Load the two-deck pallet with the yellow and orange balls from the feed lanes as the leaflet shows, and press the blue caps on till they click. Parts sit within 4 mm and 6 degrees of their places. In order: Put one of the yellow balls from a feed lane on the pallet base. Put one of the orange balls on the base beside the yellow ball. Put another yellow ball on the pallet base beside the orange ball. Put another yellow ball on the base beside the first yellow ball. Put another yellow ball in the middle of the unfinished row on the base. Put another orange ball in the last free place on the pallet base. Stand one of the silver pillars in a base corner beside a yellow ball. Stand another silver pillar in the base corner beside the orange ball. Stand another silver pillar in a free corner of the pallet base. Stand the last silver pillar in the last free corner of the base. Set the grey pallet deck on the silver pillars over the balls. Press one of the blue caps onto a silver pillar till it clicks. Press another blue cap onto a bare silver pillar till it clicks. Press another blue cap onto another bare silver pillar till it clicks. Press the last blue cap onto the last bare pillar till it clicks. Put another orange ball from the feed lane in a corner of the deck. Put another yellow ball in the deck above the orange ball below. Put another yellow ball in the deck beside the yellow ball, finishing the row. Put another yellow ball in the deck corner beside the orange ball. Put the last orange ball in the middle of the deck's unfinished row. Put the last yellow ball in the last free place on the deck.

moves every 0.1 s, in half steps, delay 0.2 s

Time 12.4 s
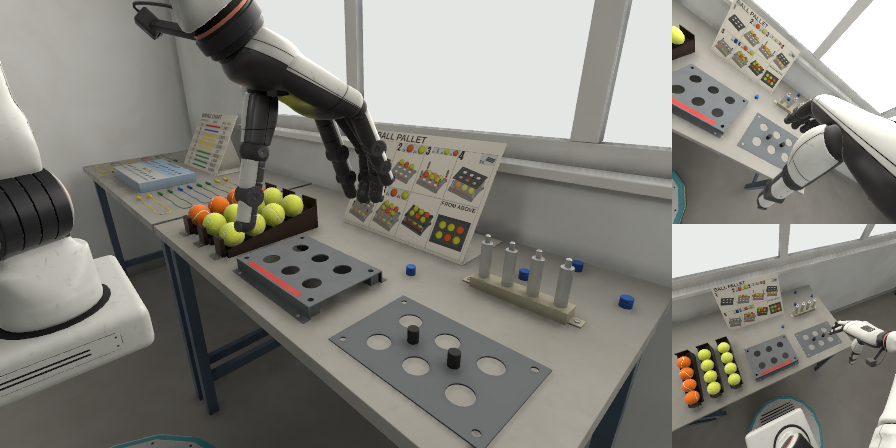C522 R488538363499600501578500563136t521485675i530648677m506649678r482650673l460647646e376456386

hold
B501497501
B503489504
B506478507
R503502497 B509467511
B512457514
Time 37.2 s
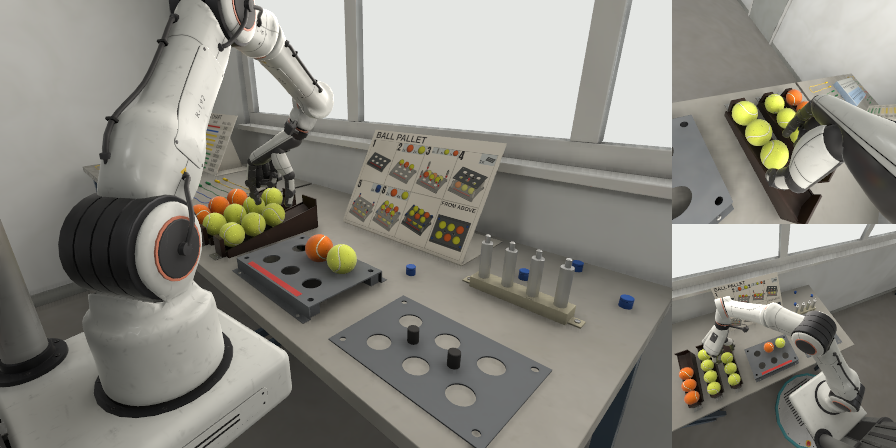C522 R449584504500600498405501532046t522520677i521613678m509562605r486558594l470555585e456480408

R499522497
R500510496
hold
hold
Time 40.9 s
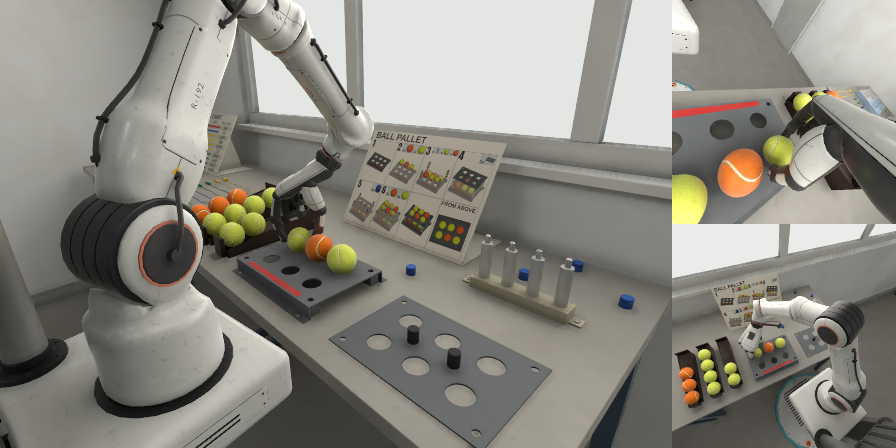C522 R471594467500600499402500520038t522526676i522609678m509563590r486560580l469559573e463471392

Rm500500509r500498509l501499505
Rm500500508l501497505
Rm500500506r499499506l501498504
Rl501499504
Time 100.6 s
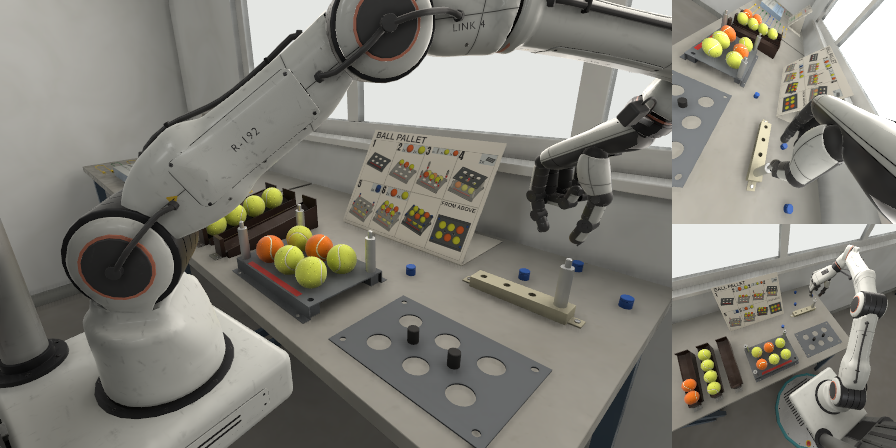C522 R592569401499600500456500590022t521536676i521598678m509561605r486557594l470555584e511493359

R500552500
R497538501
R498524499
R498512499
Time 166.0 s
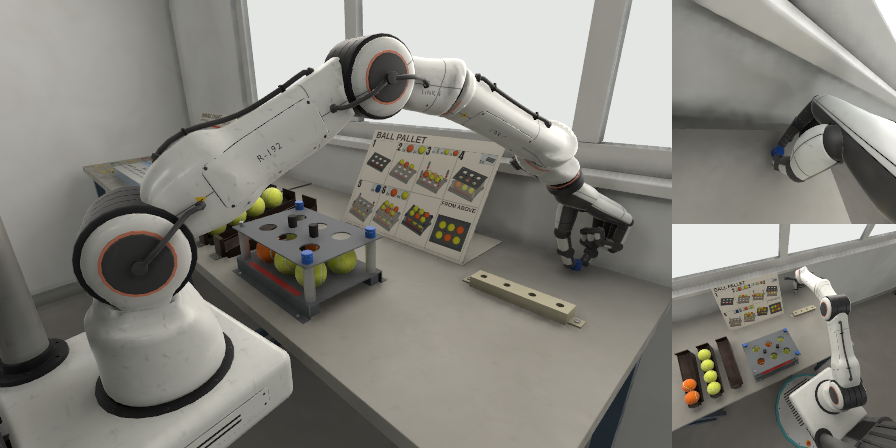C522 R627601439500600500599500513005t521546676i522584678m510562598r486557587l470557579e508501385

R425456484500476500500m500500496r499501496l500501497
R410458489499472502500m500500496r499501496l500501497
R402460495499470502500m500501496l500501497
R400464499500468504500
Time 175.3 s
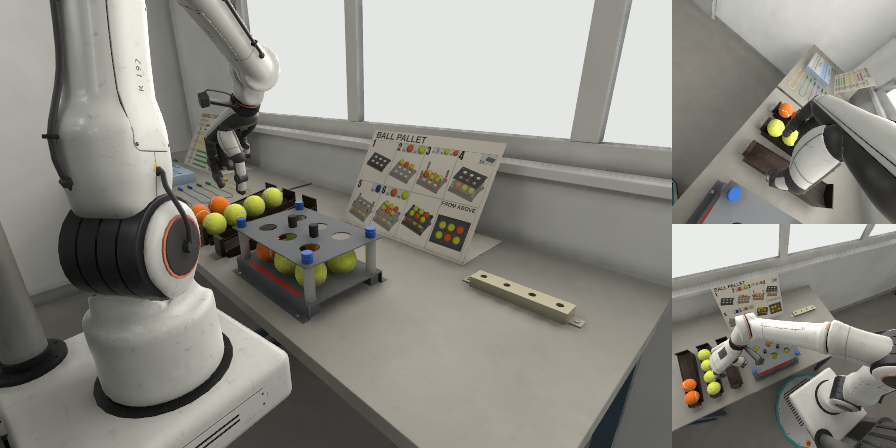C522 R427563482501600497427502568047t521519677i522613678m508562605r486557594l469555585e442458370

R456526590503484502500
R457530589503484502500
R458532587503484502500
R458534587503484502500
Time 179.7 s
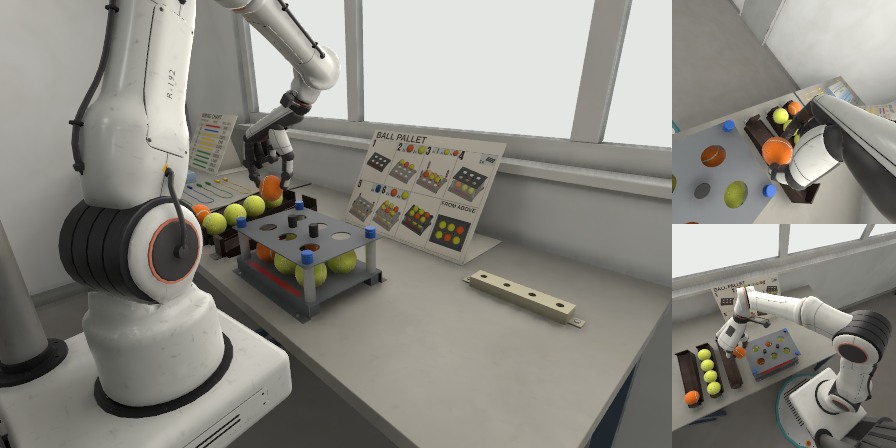C522 R458562476499600501408499538031t521531676i521602678m509564589r486560580l469559572e452462379

R576492420
R577494418
R573498421
R575502422
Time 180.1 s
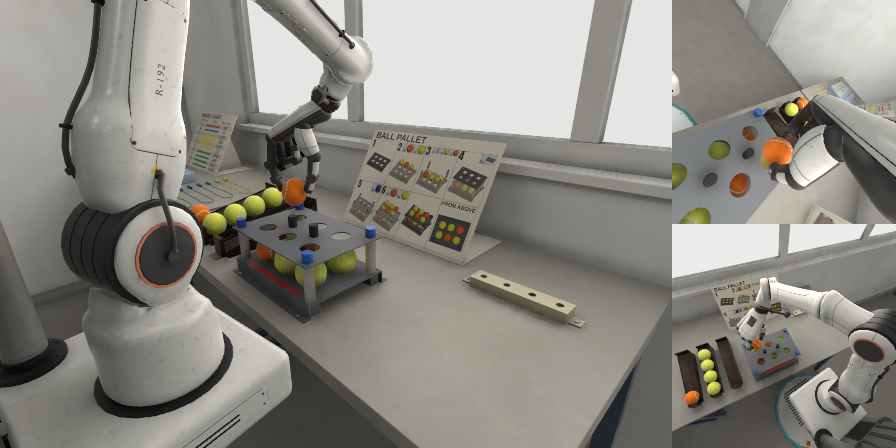C522 R475560460499600501407498538031t521531676i521602678m509564589r486560580l469559572e454460372

R571506427
R563512433496498500500
R552520443
R544526452
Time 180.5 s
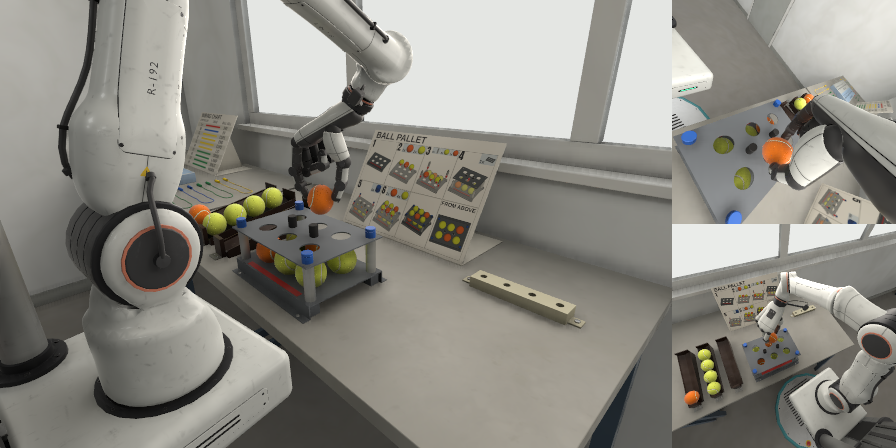C522 R488561446499600501407498538030t521531676i521601678m509564589r486560580l469559572e455459368

R529532469
R515536483
R506530494
R502520497t500507499i501493499
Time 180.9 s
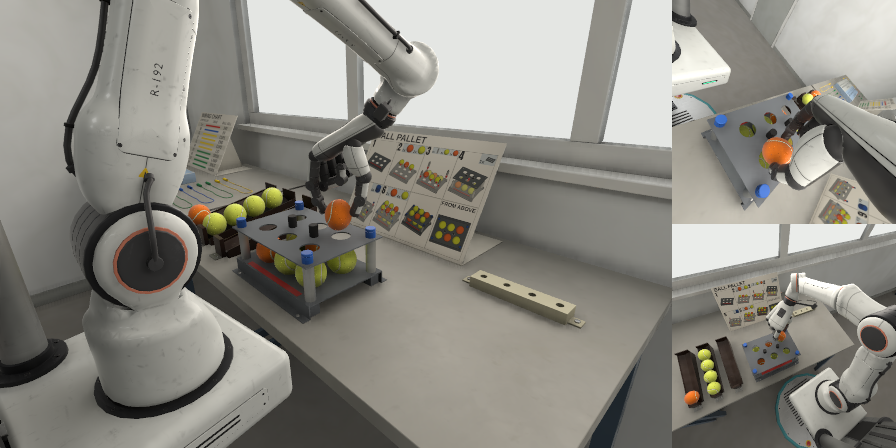C522 R497568437498600500407498537030t521531676i521601678m509564589r486560580l469559572e460461368

R501508498t500502500i500498500
R499502497t500499500i500501500
Rt500499500i500501500
Rt500498500i500502500
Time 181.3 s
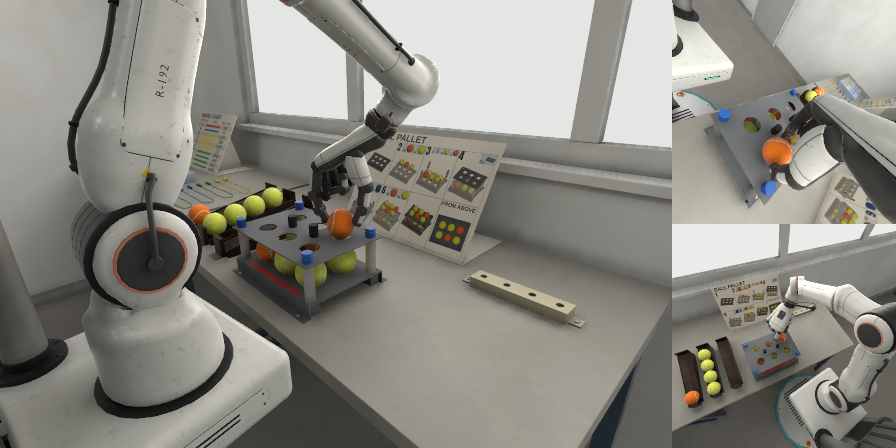C522 R497571437499600499407499537032t521530676i521602678m509564589r486560580l469559572e461461369

Rt500498500i500502500
Rt500496500i500504500m500499503r500499502l500499502
Rm500499504
Rr500499502l500499502
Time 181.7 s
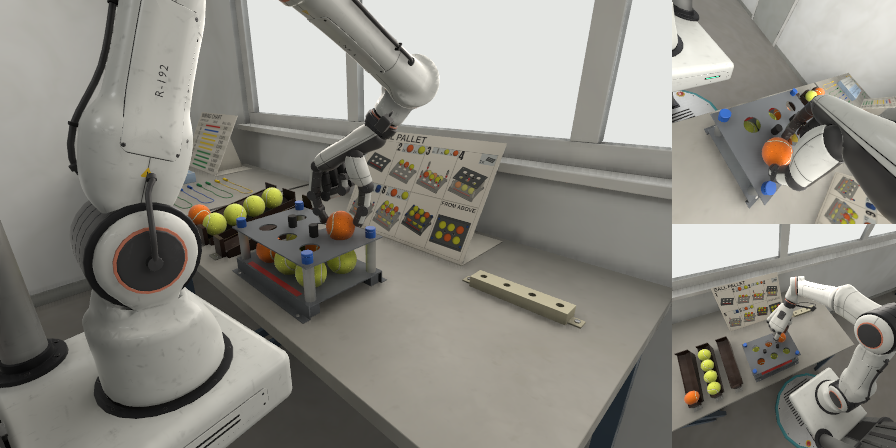C522 R497571437499600499407499537035t521528676i521605678m509564589r486560580l469559572e461461369

Rt501499500i500501500m500499506r500499503l501498505
hold
Rt500499500r500499503
Rr500499503
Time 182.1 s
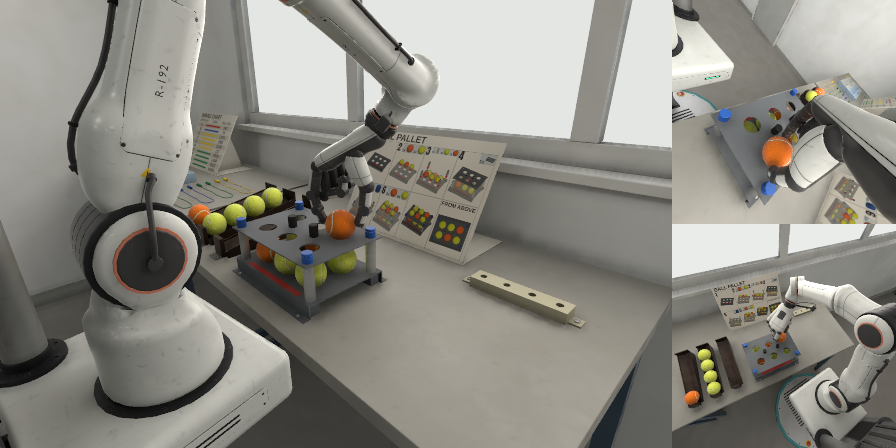C522 R497571437499600499407499537038t521525676i521608678m509562597r486558584l469557578e461461369

Rr500500502
hold
R498496499
R498484499
R498472503t500497500i500502500m500500502r500500502l501500501
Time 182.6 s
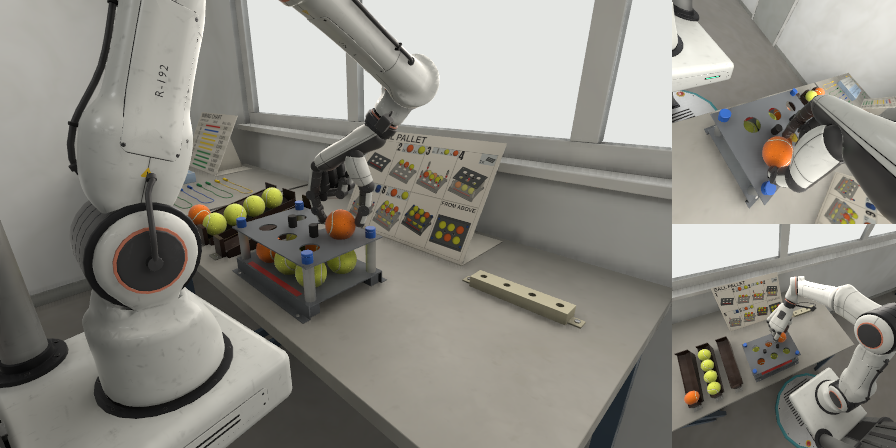C522 R497571437499600499407499537039t521525676i521608678m509562598r486558587l469556579e461461369

R488462519t500492500i500508500m500500505r500500503l501500502
R477460540500502500500m500500506l501499503
R465466563498504499500r500500503l500499503
R458478580500504500500m500500503r499500503
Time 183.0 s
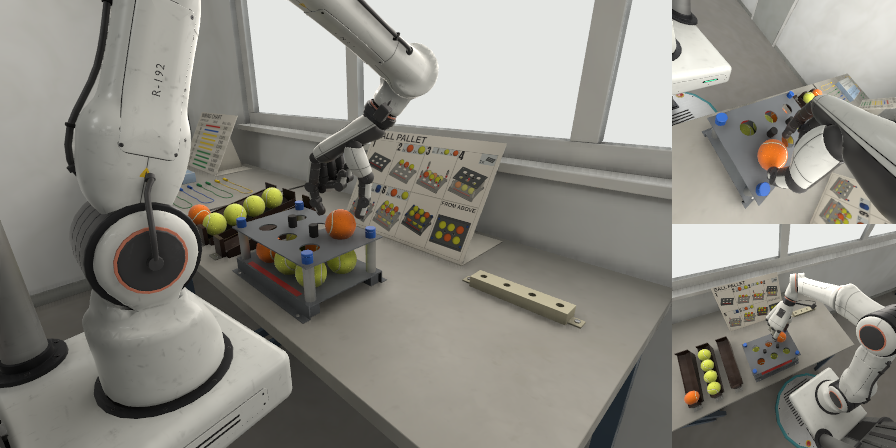C522 R495565440499600500407499537047t521520676i521613678m509562601r486558589l470556580e459460369

R453490586502504501500r499500503l500500503
R452496588502504501500
R452502588503504499500
R452504588504506500500
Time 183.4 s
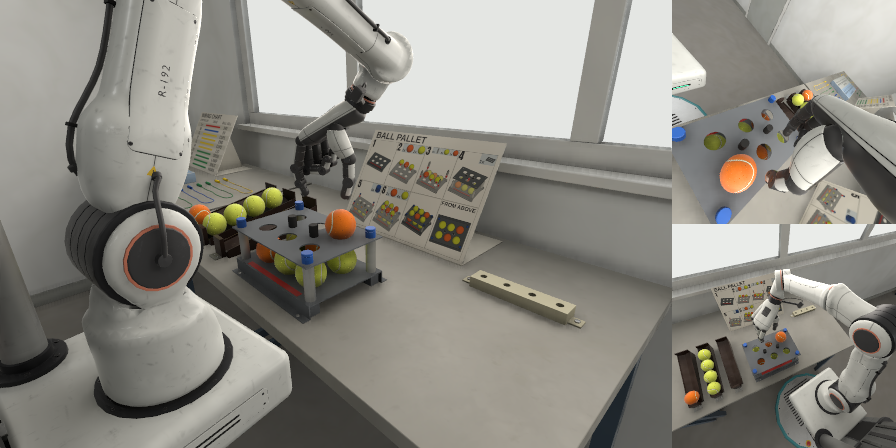C522 R486561458499600498408500540051t521517676i521616678m509562605r486558593l469555584e459462376

R451506587504506500500
R452510588504504500500
R453510586504504500500
R453512586504504500500
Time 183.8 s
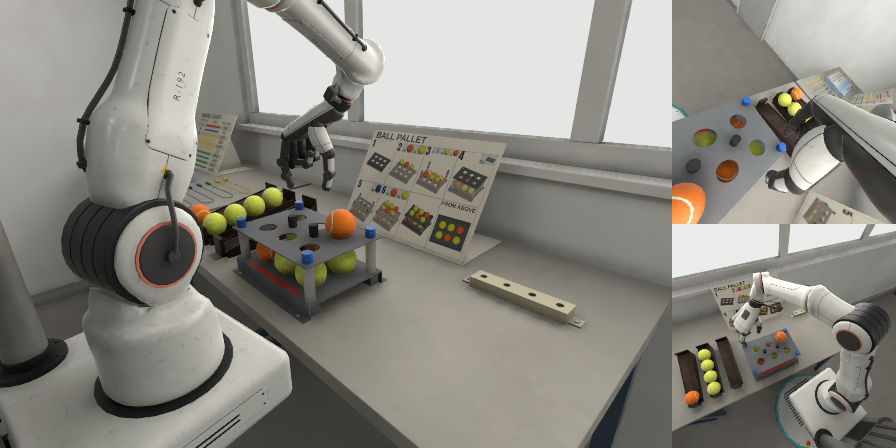C522 R475562478499600497410501543051t521517676i521616678m509562605r485558593l469555585e459466386

R452512588504506500500
R452514588
R452516588506504499500
R453518586506506499500
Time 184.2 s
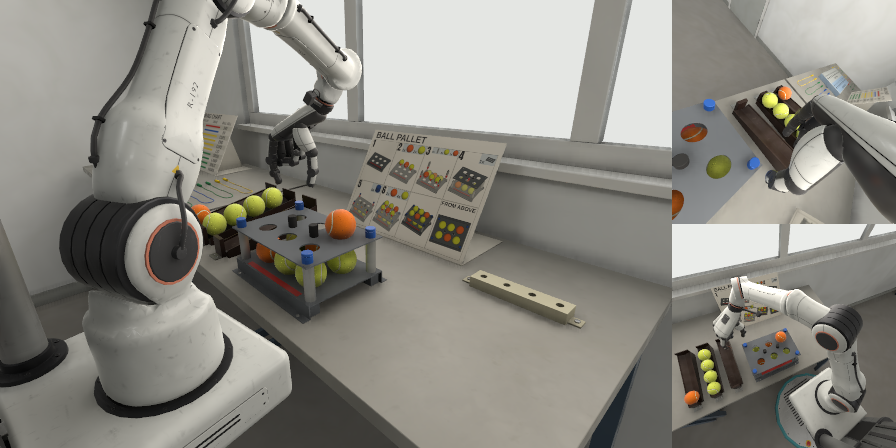C522 R464565497499600497411501546051t521517676i521616678m509562605r485558593l469555585e458473399

R453520586504506500500
R454524585504504500500
R458528582504504500500
R461532577504504500500
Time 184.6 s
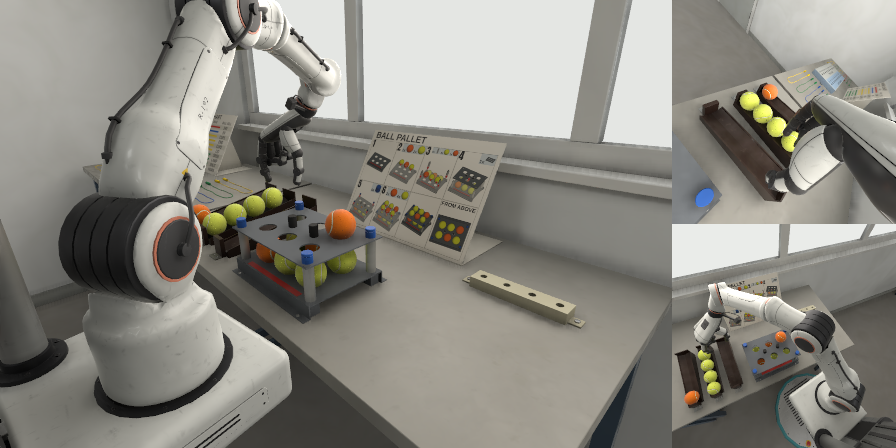C522 R453570517500600497413501549051t521517676i521616678m509562605r485558593l469555585e457484412

R467536564506504499500
R474538550507504500500
R482540533
R491538518504502500500
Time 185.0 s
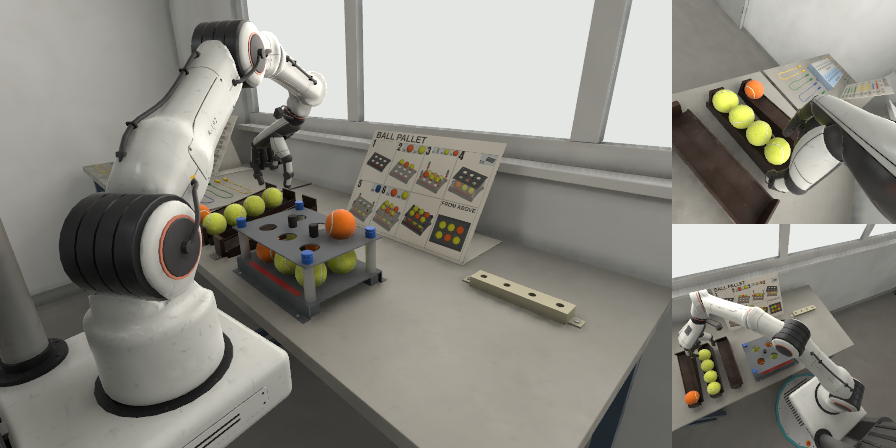C522 R446576531500600497414502551051t521517676i521616678m509562605r485558593l469555585e455494421

R499530506
R503520499
R502510497
hold
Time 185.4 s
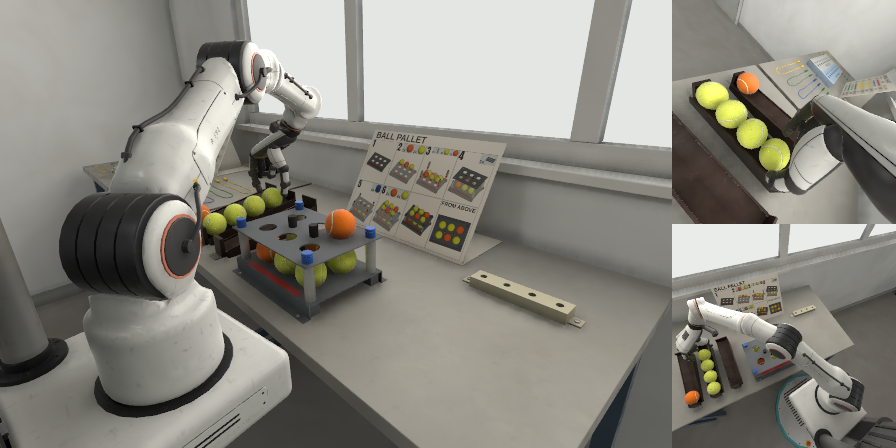C522 R443585536500600498415501552051t521517676i521616678m509562605r485558593l469555585e454500425

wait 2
R501498498
hold
R500498493
R499498490t500504500i500497500
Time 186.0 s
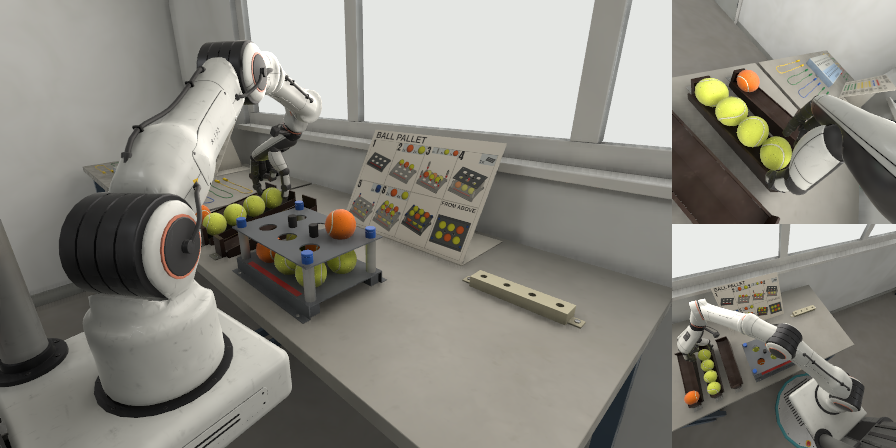C522 R443586537500600499415500552051t521517676i521616678m509562605r485558593l469555585e454499425

Rt500509500i500491500
Rt500512500i500488500
Rt500511500i500489500
Rt501500500i500499500l501500500
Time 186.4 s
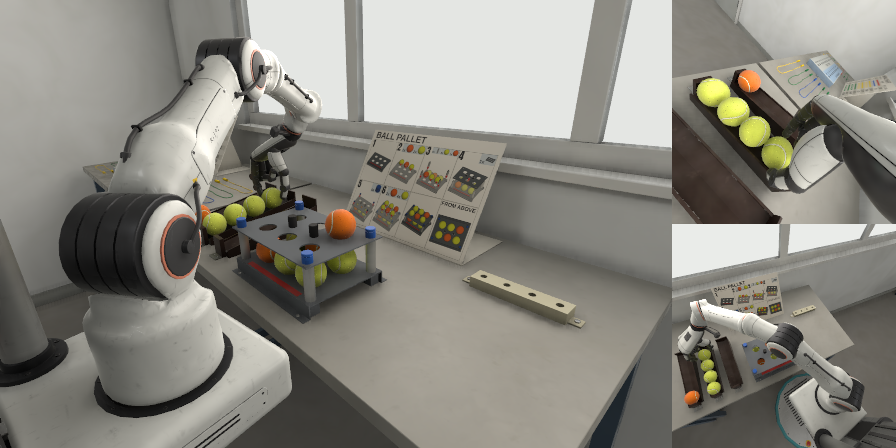C522 R443586536500600499415500552041t521523676i521609678m509562605r485558593l469555585e454498424

Rt501503499i501497499m500500497r500500498l501500498
Rt500507499i501493499m500499495r500500496l501501496
Rr500500496
R500494496t500510499i501490499m500500495r500500496l501501496
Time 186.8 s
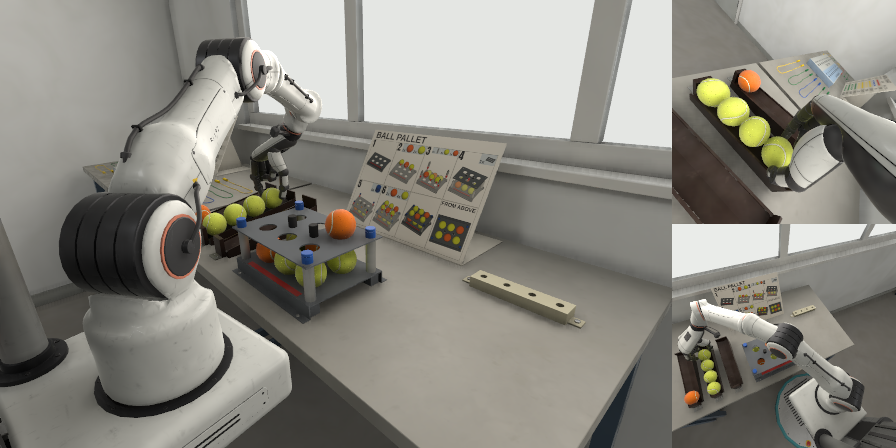C522 R443586536500600499415500552037t522526676i522606678m509562602r486558591l470556583e454498424

R500482496i501490499m500500495r500501496l501501497
R503466492t501510499i501490499m500500496r500501496l501501497
R509450478500498500500t501511499m500500496r500501496l500501497
R519442458500496500500m500500496r500501496l500501497
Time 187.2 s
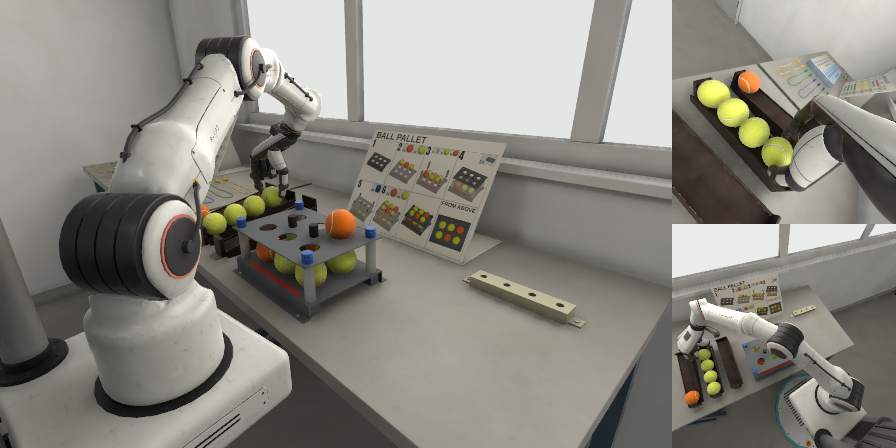C522 R443583535500600499415500552034t521527676i522604678m509561596r486558586l470557578e454497423

R531442435500494500500m500500496r500501496l500501497
R538450416499494502500t500509499i501490499m500501497r500501496l500501497
R544460407497494501500
R543466404497494501500i501490498m500502498r499502498l500501498
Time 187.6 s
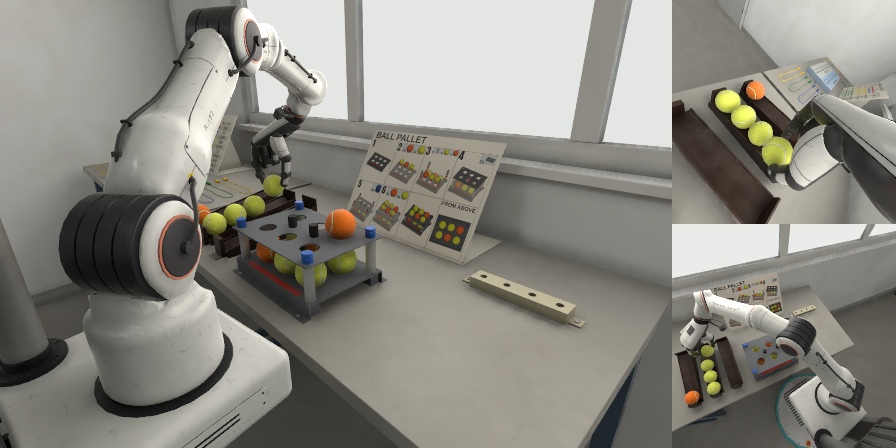C522 R448573525500600500413500549033t522529677i522604678m509561592r486559582l469559574e455488417

R545472401496492500500
R547474402496492500500
R547478402496492500500
R547480397496492500500
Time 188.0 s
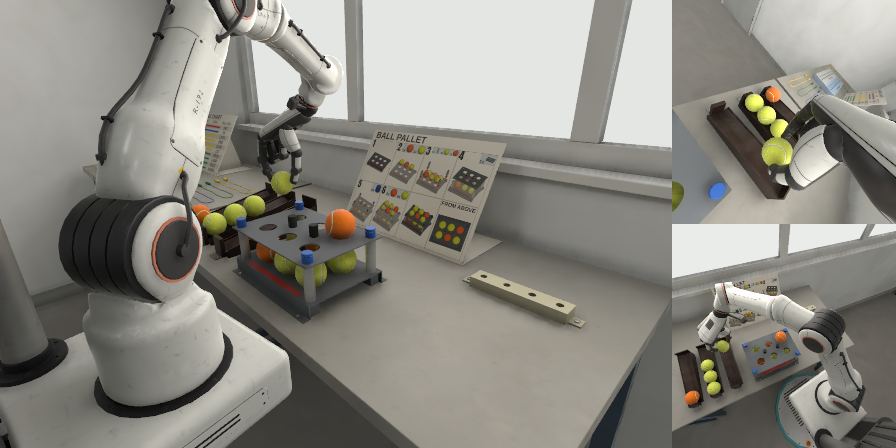C522 R458566505500600501411499545033t521528677i522602678m509564589r485561579l469560572e457475402

R546482399496492500500t501511498i500491499
R546486399496492500500
R545490401496494500500
R546494399494494501500
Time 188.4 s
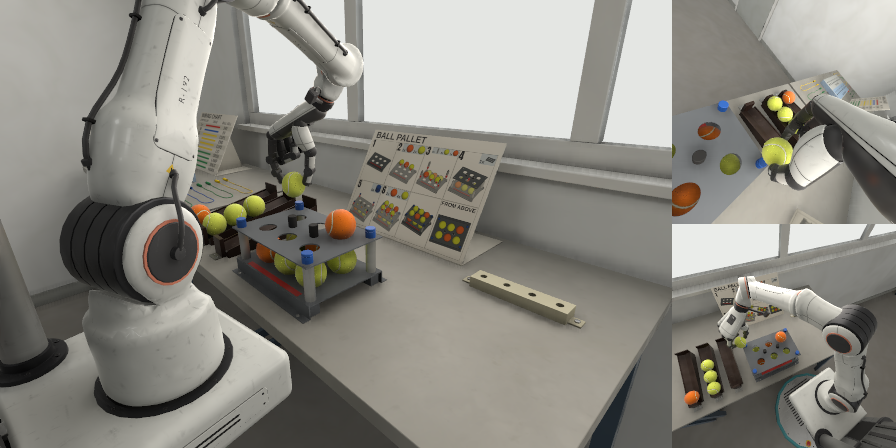C522 R470561481500600501408499540032t521530676i521602678m509564589r485561579l469560572e457465385

R545498405494492501500t501510499i502489498
R541506415496492500500
R534518427496494500500t500504500i501496500m500500501r500500501l501499501
R526526443496496500500m500500502r500499502l501499502
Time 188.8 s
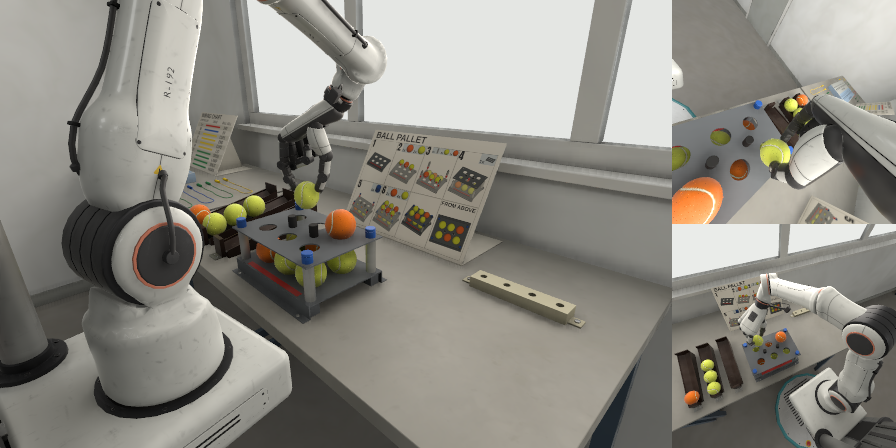C522 R480561461499600501407499535026t522533676i522598677m509564589r485561579l469560572e457461374

R517534461l501499502
R508538479i500496499m500499503r500499502l501499502
R503532492t500503499i500497499m500499504r500499503l501499503
R500522496498498499500t500502500i500498500m500499503
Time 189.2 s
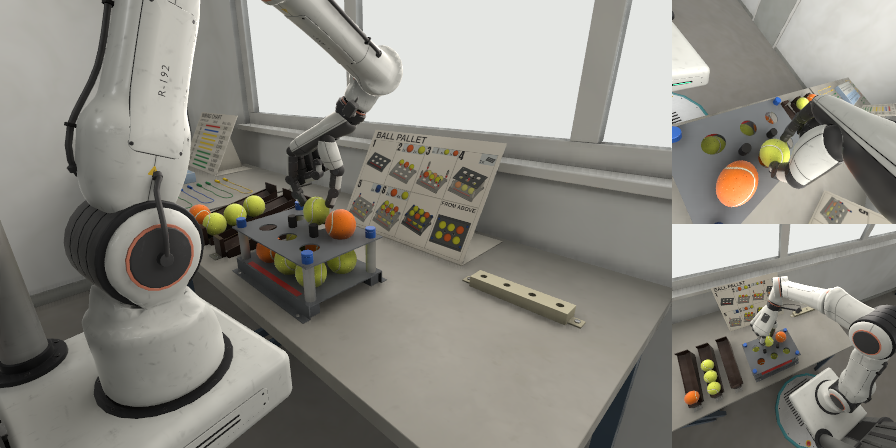C522 R484568452499600500406499534026t522533676i522598678m509563592r486560582l469558574e458461373

R499508497t500501500i500499500m500501499r500500499l500500499
Rt501499500i501500500m500501497
Rt501499500i501501500r500501498l500501498
R500506496t501498500i501502500
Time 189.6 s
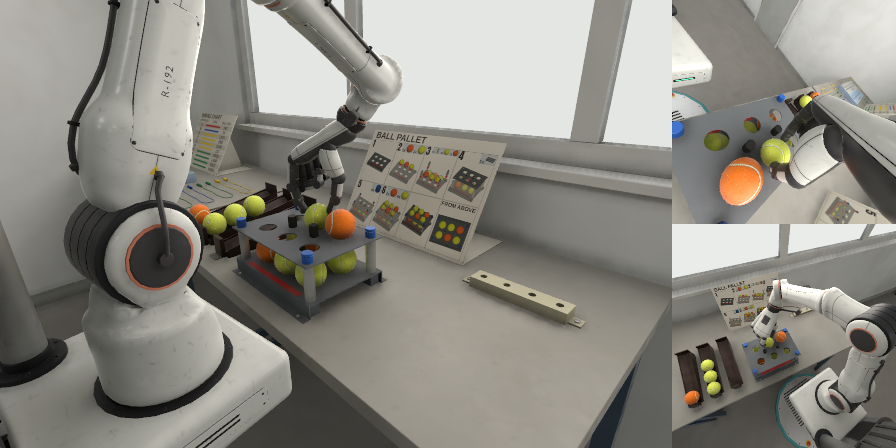C522 R484570452499600499406500533027t521533676i521599678m509563593r486559583l469558575e459462374

Rt501497500i500502500
Rt501494500i500505500m500500502r500499501l501499502
Rt501492500i500507500m500499507r500497504l501498505
Ri499507500m500498510r500496505l500500505
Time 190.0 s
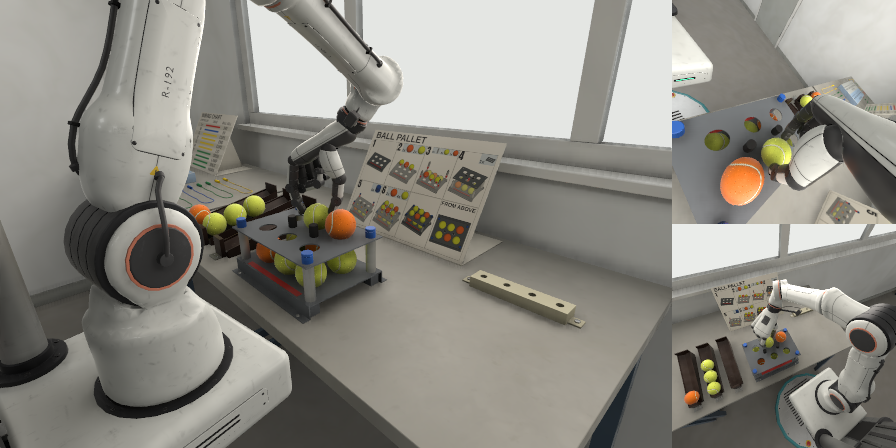C522 R484571452499600499406500533034t522528676i522605678m509563592r486560582l469558574e459462374

Rt499498500i499503500m500500508r500497505l500500504
Rt499501500i499499500m500500506r500500503
Ri500498500r500500503l500500502
Rr500500503l500500502
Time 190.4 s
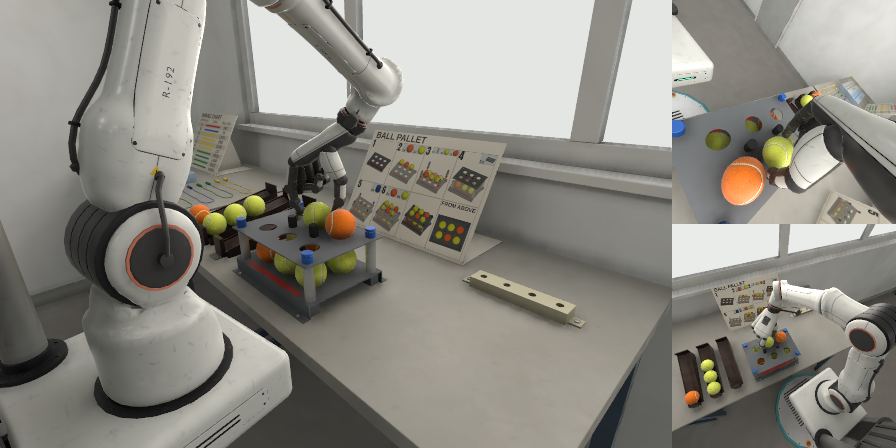C522 R484572452500600499406500533042t521523676i521610678m509562603r486556588l469557580e459462374

Rr500500503
Rr500501502l501499501
R498496499m500500501r500501502l501499501
R498484499r500501502l501499501
R499470502t500498500i500503500l501499501
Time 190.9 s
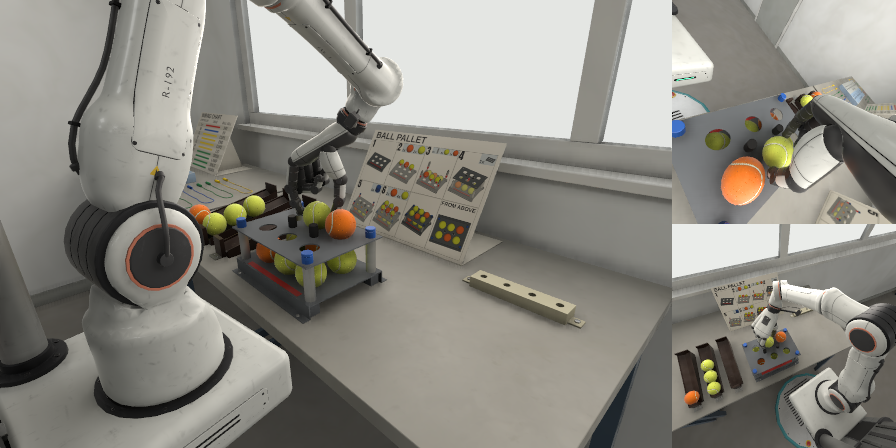C522 R484571452500600499406500533040t521524676i521609678m509562605r486556592l469557582e459462374

R491454511t500495500i500505500l501499501
R479448527l500499501
R461458551500498500500
R446476572
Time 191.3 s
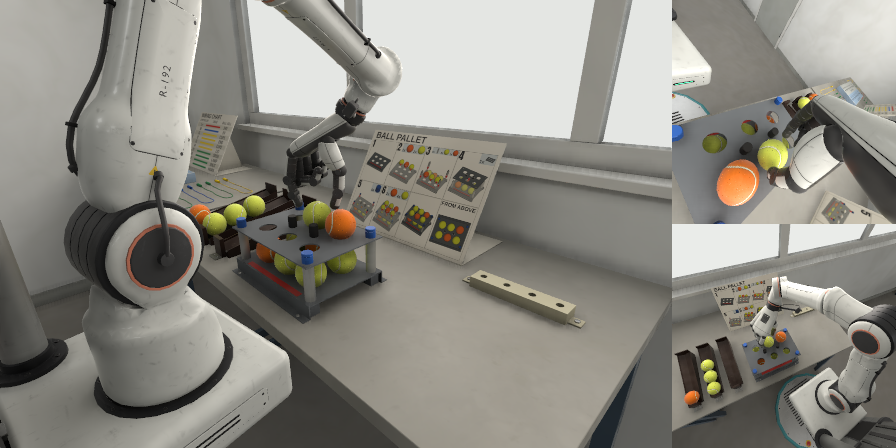C522 R482564454500600499406500533045t521521676i521613678m509562606r486557594l470556584e457461373

R439494582499498502500
R439506582502498501500
R441516579
R440518581504498500500
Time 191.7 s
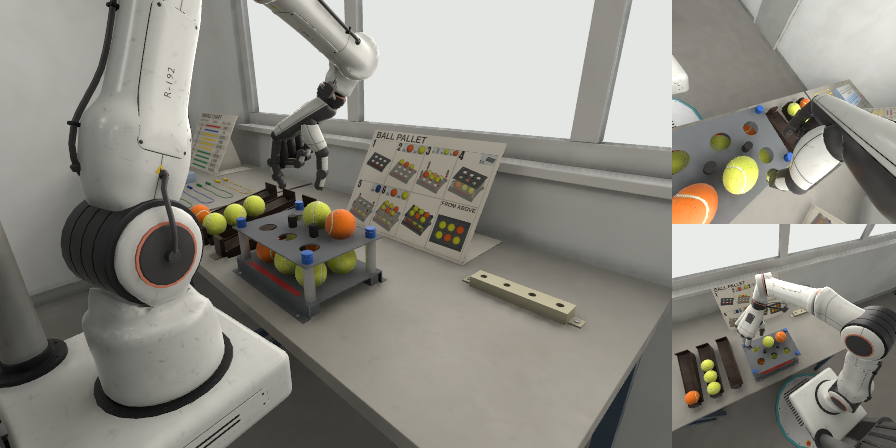C522 R471560470500600498405501532047t521519676i521614678m509562606r486557594l469555584e456464382

R440522581
R441526579503498502500
R441528579
R443530580504498500500
